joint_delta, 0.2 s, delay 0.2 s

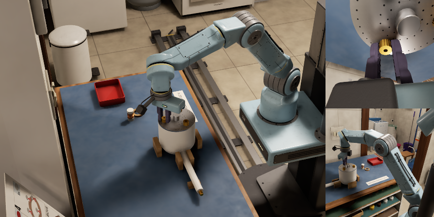R joints -31 33 -16 70 -19 93 123, 593 211 1036, 0 0 -100, -70 71 0, 16. Torso joints 426. Camera 911 1550 2172, -18 -76 -62, -97 26 -3

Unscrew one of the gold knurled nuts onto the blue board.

R573502636485424503056484
